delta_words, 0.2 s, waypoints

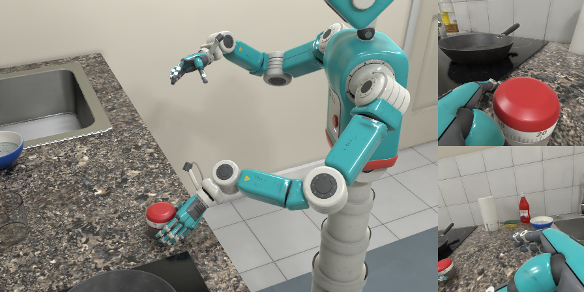R -78 514 1115, -1 41 -91, -99 -13 -5, 63, tips 10 -8 81, 14 69 82, 3 70 83, -8 70 80, -19 69 68. L -121 690 786, -78 60 16, 21 0 98, 63, tips 10 17 76, 14 -77 77, 3 -78 78, -8 -78 76, -18 -72 65. Camera 716, -1 54 84, 100 1 0

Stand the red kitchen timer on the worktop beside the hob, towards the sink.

R right 0 tipaway 0 L right 0 close 1t501499501i500500500m500500500r500499500l500498498
